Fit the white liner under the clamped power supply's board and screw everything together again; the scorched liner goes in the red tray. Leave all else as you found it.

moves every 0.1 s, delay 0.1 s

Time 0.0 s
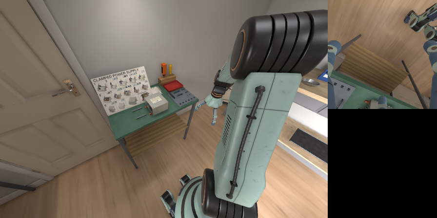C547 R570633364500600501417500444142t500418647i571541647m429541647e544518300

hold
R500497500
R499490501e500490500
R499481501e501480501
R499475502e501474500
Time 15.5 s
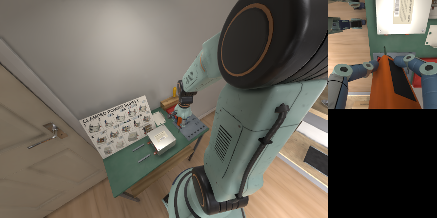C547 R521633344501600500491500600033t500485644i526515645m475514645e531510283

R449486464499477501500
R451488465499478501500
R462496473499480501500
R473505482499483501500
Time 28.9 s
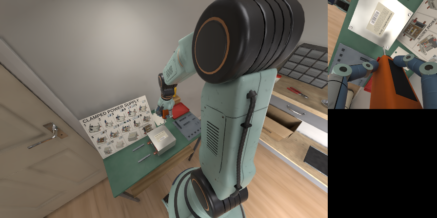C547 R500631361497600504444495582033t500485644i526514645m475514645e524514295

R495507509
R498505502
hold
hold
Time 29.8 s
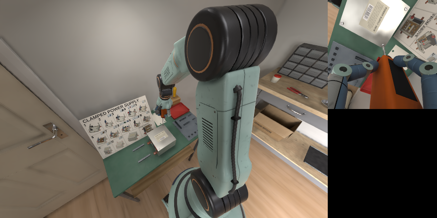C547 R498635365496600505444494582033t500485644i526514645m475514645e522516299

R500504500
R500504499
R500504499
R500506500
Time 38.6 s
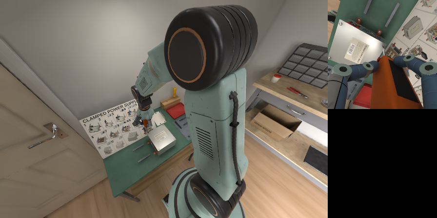C547 R472636348496600505445494583032t500486643i526515645m475514645e514516294

R500509500
hold
hold
hold
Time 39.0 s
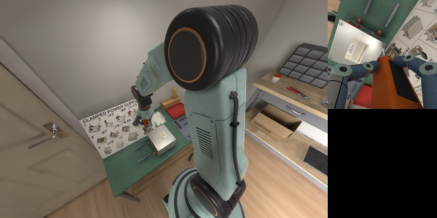C547 R472636348496600505445494583032t500486643i526515645m475514645e514516294

hold
hold
hold
hold
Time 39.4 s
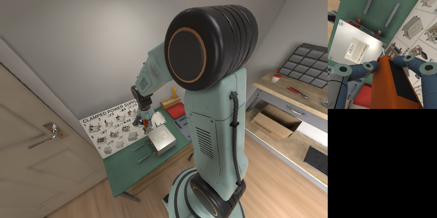C547 R472636348496600505445494583032t500486643i526515645m475514645e514516294

hold
R500504500
R500499500
R500496500
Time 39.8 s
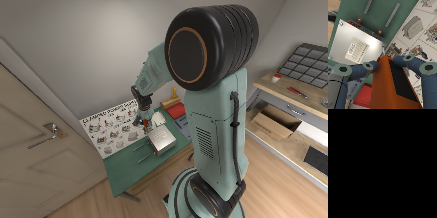C547 R472636347496600504445494583033t500485643i526514645m475513645e514516294

R501492502
R504487510
R508485521
R514491537
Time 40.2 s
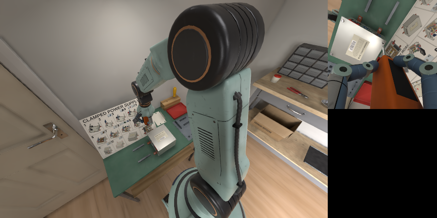C547 R473632350497600504444495583033t500485644i526514645m475513645e515515293

R519499549
R523503556500499500500
R524504558
R523504557
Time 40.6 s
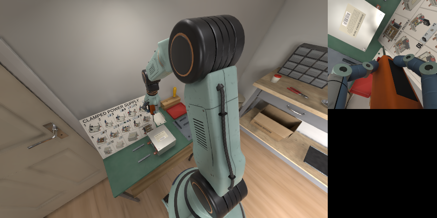C547 R482631372496600503444496583033t500485644i526514645m475513645e516519303

R523503557501499499500
R523503557
R523504558501499500500
R523504559
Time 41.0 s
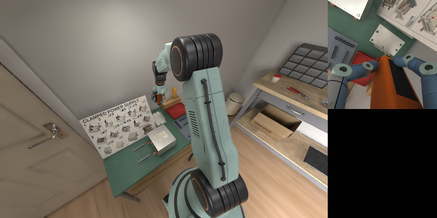C547 R492633397497600502443496582033t500485644i526514645m475513645e517529320

R523503558
R523503557501499500500
R522503554
R518503547
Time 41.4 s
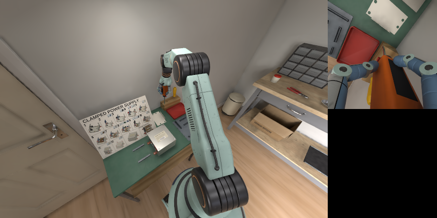C547 R503634422497600502442496581033t500485644i526514645m475513645e520546336

R514502536
R507501519
R502500506
hold
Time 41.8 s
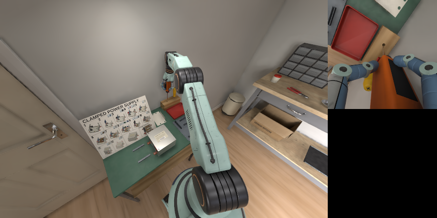C547 R508636434497600502442496581033t500485644i526514645m475513645e523563347

hold
hold
hold
R499505500501499500500
R499512500
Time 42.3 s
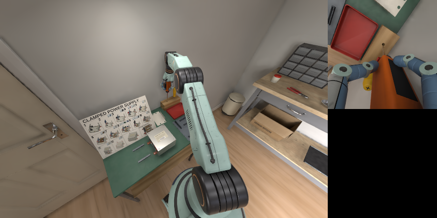C547 R508636435497600503442496581033t500485644i526514645m475513645e523563347

R500515500501500500500
R500514500
R500508500
hold
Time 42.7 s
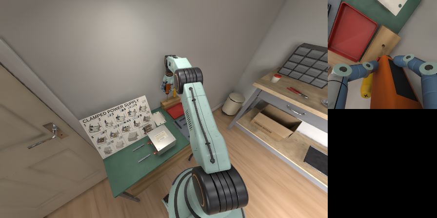C547 R508642435497600504441495581033t500485644i526514645m475513645e522564348

R500499500
hold
R500501500
R500510500
R500520499
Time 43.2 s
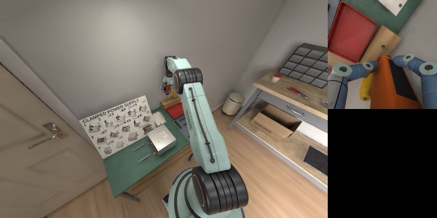C547 R508643435497600504441495581033t500485644i526514645m475513645e522564348

R500525499
R500524500i463481477m535479477
R500520500
R500514500
